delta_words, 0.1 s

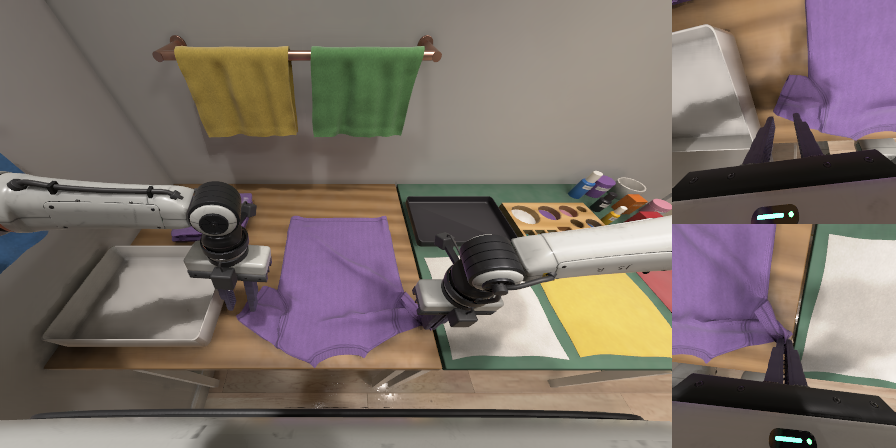R 208 524 155, 1 100 0, 100 -1 0, 3. L -202 484 183, -13 98 -15, 99 13 -1, 35. Base. Head 0 50. Camera 1337, 0 77 64, 100 0 0

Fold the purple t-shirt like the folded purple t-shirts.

R right 0 close 2 L right 0 tipaway 0 B500500500
